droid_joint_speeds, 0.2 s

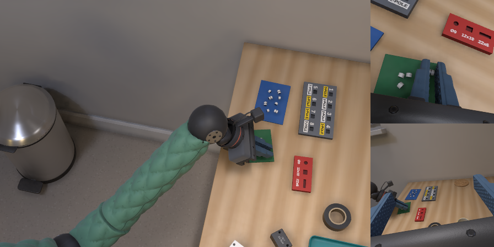R joints 51 30 -32 97 -86 45 -36, 908 -59 333, 41 91 -7, 91 -40 6, 110. L joints 23 8 11 104 25 -87 155, 871 352 24, 66 -25 -71, -35 -94 0, 9. Torso joints 586. Camera 511 -98 1230, 15 44 -89, 93 -37 -3

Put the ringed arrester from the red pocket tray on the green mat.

[0.00, 0.00, 0.00, 0.00, 0.00, 0.00, 0.00, 0.00, 0.00, 0.00, 0.00, 0.00, 0.00, 0.00, 0.00, 0.78, 0.000]
